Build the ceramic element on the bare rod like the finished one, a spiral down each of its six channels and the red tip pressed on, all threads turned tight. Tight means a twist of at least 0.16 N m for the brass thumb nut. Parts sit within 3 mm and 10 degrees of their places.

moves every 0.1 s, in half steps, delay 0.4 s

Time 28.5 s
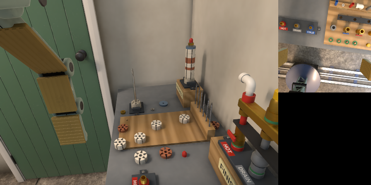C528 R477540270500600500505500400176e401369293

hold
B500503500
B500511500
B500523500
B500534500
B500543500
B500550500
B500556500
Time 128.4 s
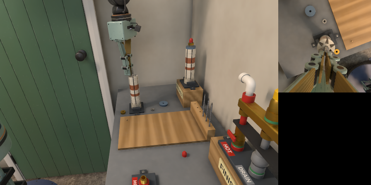C528 R479580461501600499455500411004e423395436

hold
hold
hold
hold
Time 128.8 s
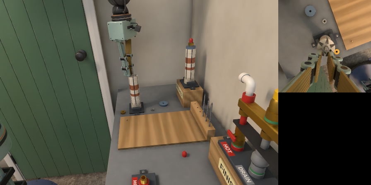C528 R479580461501600499455500411016e423395436

R500474500
R500450498500500500510
R508442492
R524454486
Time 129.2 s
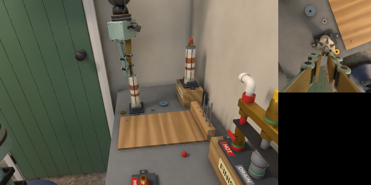C528 R479580461501600499455500411016e423395436

R551472470500498502500
R573488455500496500500
R588500446500494500500
R590502445500494500500
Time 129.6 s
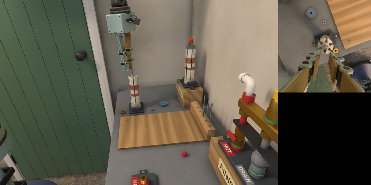C528 R481570460501600499455500411026e418388432

R591500443500496500500
R591502443499496498500
R589502444499494498500
R590500445499494496500
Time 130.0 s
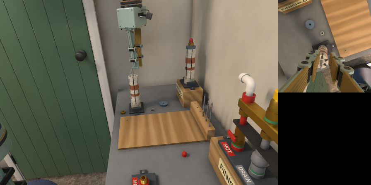C528 R499567449500600500458500409026e426393424

R590502445499496496500
R589502444499496496500
R590504445499494496500
R590506445499494496500
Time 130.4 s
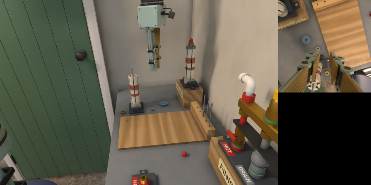C528 R517567438499600500462500408026e437402416

R588514446499496496500
R586528447499496496500
R581546448499494498500
R573552455499494496500
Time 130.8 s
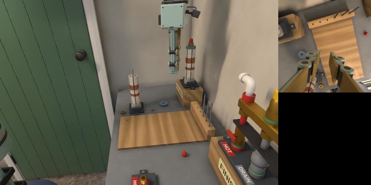C528 R537567426499600500465500406026e447412408

R558552465
R539540477499498496500
R521522491
hold
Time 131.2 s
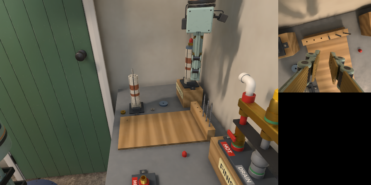C528 R555574414498600500469499405026e458429402

hold
hold
R500518502500500498490
R500530502
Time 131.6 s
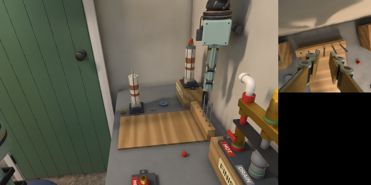C528 R562581410498600500470500404026e462436400

R500538500
R500536500
R500528500
R500520500
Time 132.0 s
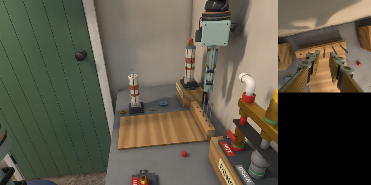C528 R562583410500600500470500404026e463437400

R500508500
hold
hold
R500500500500500500484
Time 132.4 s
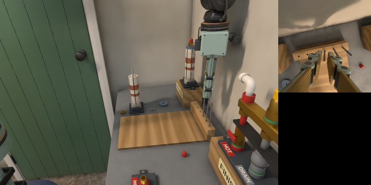C528 R562590410500600500470500404016e464440401

hold
hold
hold
hold
hold
